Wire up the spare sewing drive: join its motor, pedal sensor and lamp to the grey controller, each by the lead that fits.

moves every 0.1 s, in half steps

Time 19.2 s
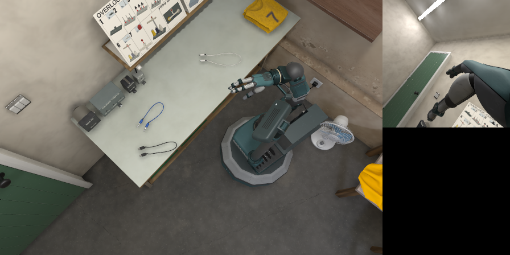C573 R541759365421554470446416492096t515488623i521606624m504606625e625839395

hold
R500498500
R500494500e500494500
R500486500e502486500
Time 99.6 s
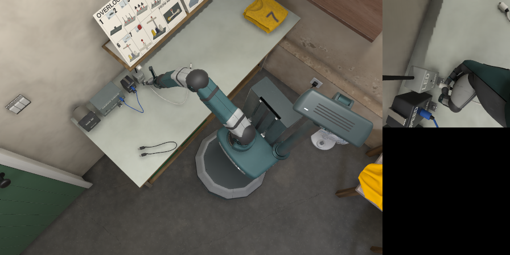C573 R422886442414551502543572554001t517535606i518557608m506545562e500773387

R502500502500500500500
R502500500
Rm500499501
hold
R498500502498500496500
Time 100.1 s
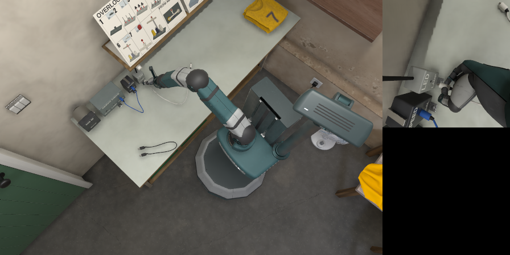C573 R423886442414551502544572554002t518534606i518557608m506545562e500773387

R494502506494500494500
R491504509494502494500
R489504509494502494500
R489502509
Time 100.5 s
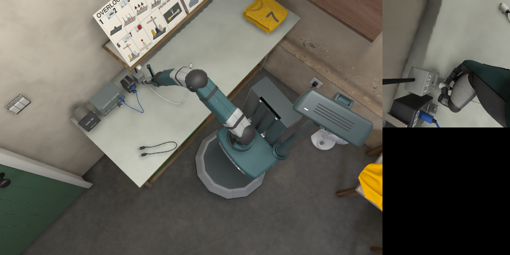C573 R421887444416555501547572551001t518534606i519557608m506545563e499775388

R489500509
R491500511
R491500509
R494498506
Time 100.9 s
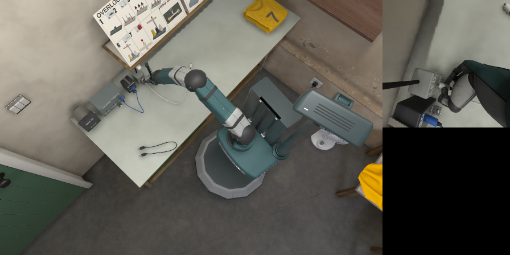C573 R419887446417555500548572551002t518534606i519557608m506545563e498776389

R496498504t502509497i502490494
R496498504t502510496i503489493
Rt502512495i503487492
Rt502514493i501485489
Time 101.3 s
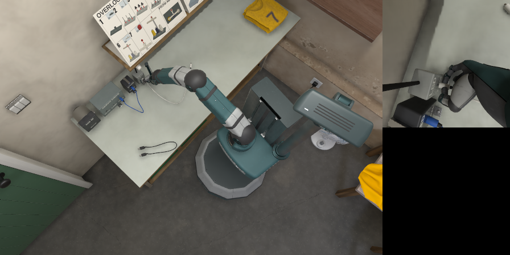C573 R419887447417555501548572550001t517535606i525557608m506545563e498777389

Rt503515492i497483488
R496498498t505517491i503482487
hold
hold
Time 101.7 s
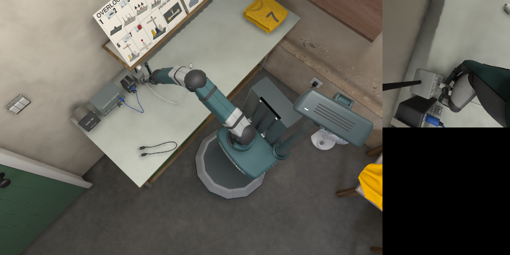C573 R418887447416555501548572551001t517535606i518557608m506545563e498777389

R498500502
R498498504
R496498506
R491498507
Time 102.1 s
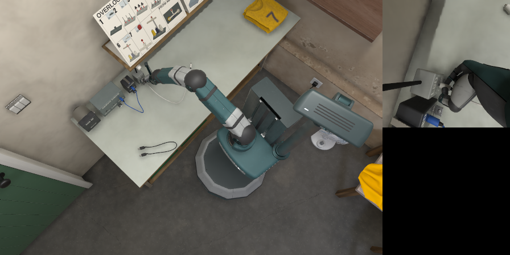C573 R418887447417555501548572551001t517535606i518557608m506545563e498777389

R487498511
R485496513
R483496513
R483498511
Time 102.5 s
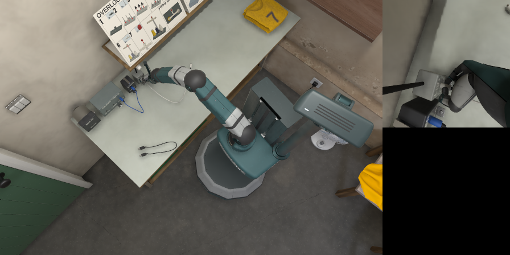C573 R417887448417555500548572550001t517535606i518557608m506545563e498778389

hold
Rt503517490i504482489
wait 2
R496498504t503516491i503484489
R500500498t503512494i503487492
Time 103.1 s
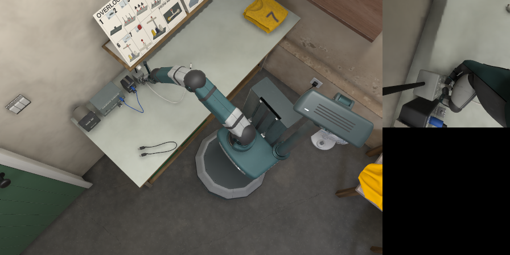C573 R417887448417555501548572550001t516535606i518557608m506545563e498778389

R502500496t503509496i502489494
R502500496t502507497i501491495
R504500494t501504498i501494497
R504500494t501502499i501497498
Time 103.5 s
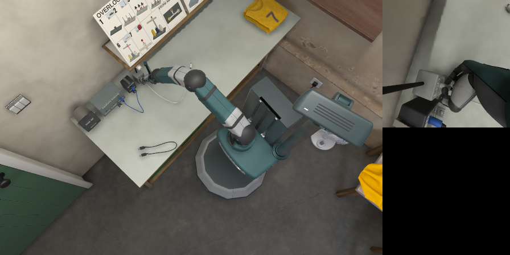C573 R417887448416555501548572551001t517535606i518557609m506545563e498777389

Rm500500502
R502500494i501496498
Rm500500502
Ri501495497
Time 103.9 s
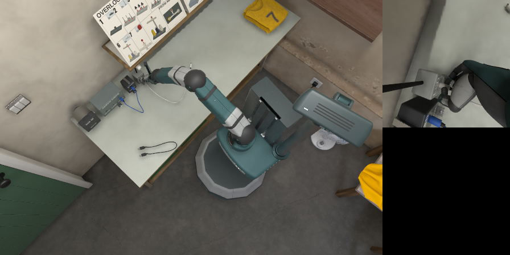C573 R417887447416555501548572551002t518534606i519557609m506545565e498777389

Ri501496498
Rt500501499i500499499
R502500498t500499500i500501500m500500499
Rt500496501i499503500
Rt500494502i500505500
Rt499491501i499510499m500499504
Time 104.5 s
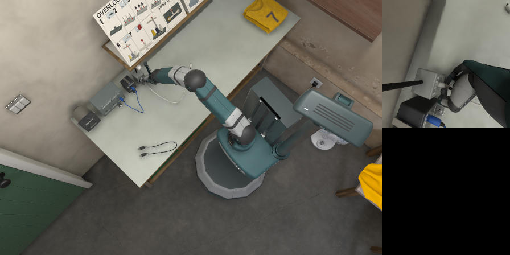C573 R418887447416555500548572551005t518532607i518560609m506545564e498777389

R502500502t499496500i499507499m500499507
Rt499499498i499504499m500499507
Rt500501499m500500506
R504496500i500499500
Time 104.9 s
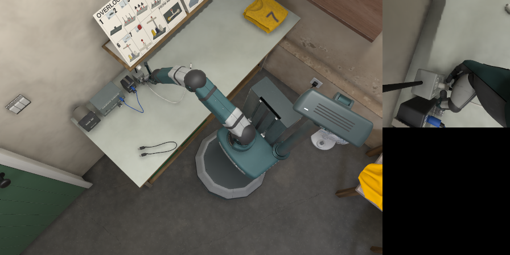C573 R418887447416555501548572551014t517527606i517567608m506543572e498777389

R510488501
R520478500500502500500m500500501
R528470496
R539460489500502500500
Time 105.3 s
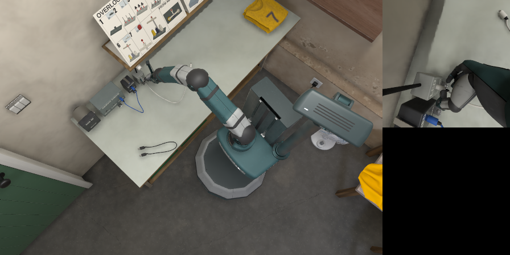C573 R422882447416555502548572550013t518527606i518566608m506544574e501773388

R547452484502500498500t500499500i500501500
R553456484508490497500
R553466490515480493500
R548482504521468488500
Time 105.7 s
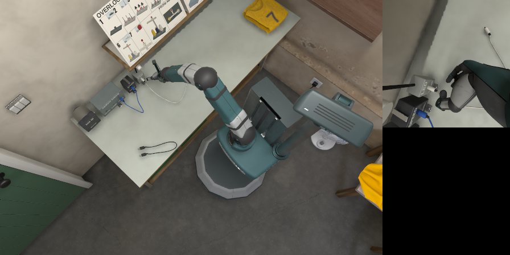C573 R433873444418557499546567558015t518526606i518567608m506544574e509762384

R547496518529458484500
R544504527536450481500
R544508533538448477500
R541508535538448475500
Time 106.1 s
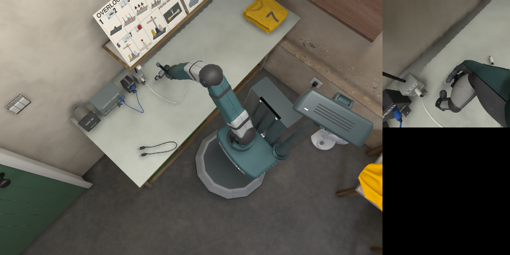C573 R444874449430570488528543586015t518526606i518567608m506544574e514760386

R542510533540448473500
R544510533540448471500
R544508533540448469500
R542508533541450467500
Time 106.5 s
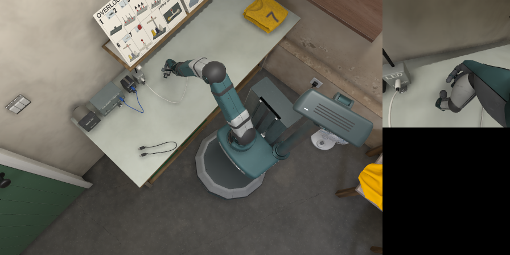C573 R454877456453587488496511599015t518526606i518567608m506544574e517761389

R542508533541450467500
R542508531543450465500
R542508531543450461500
R542508531541452459500
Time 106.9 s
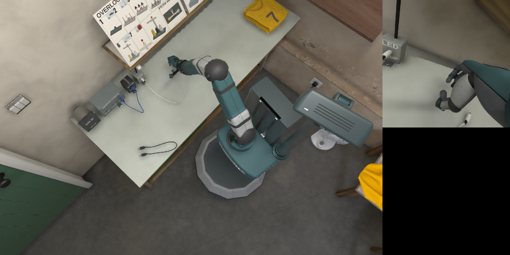C573 R464879464481598505458487590015t518526606i518567608m506544574e520762392

R542510531541454459500
R542510531543454457500
R542510531544454455500
R542510531542456455500
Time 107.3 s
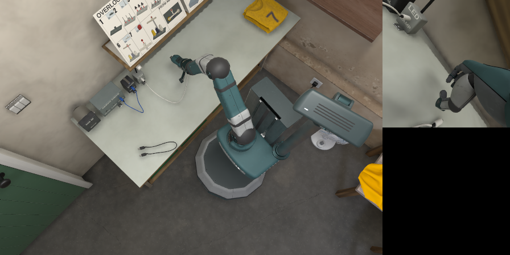C573 R474881471505594535425481563015t518526606i518567608m506544574e522763395

R540510529542458455500
R536508527537464457500
R532508523531470462500
R525506516524480474500
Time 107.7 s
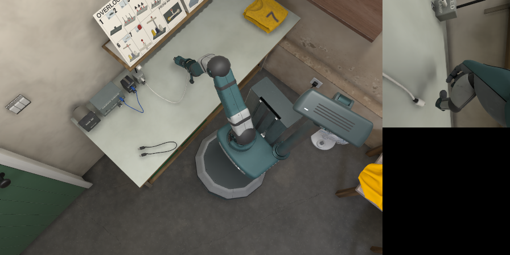C573 R482882478519576562407495536015t518526606i518567608m506544574e522766399

R515502511515486483500
R508502505507494490500
hold
R502500500
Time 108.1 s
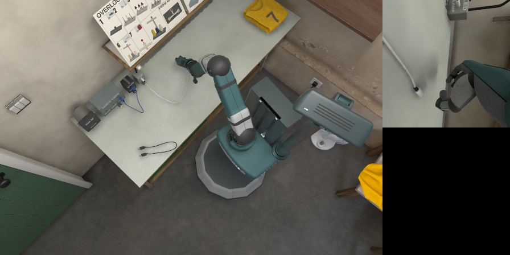C573 R484882480521570569405500530015t518526606i518567608m506544574e523766399

R500500500500500500500
R502500500
R506506498
R514512495500502500500
R525522492500504500500
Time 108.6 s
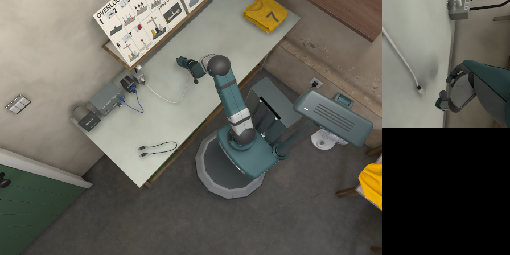C573 R486884479522569569405500530015t518526606i518567608m506544574e523767400

R529530490500504500500
R527534492500504500500
R521534494
R510532497
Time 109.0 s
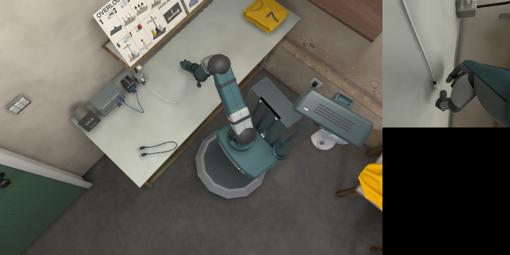C573 R491891478524569568406500533015t518526606i518567608m506544574e523770403

R504530500
R500524502
R500516500500500500500
R500506498
